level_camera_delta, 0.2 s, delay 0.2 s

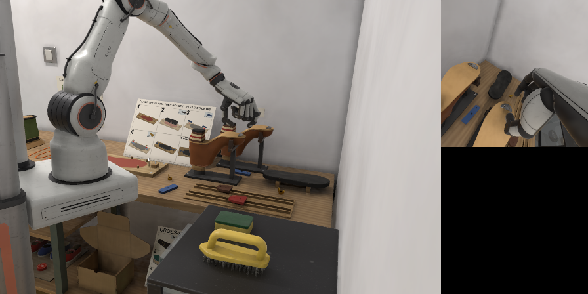R 95 331 1410, 9 99 10, 95 -5 -30, 33, tips 22 29 165, 22 104 167, 9 62 103, -14 58 90, -30 55 80. Base. Camera 577, 1 29 96, 100 -5 0

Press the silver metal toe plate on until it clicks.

R483473484521500478504t499497501i500502501m500500502r500499504l500500504 B500500500
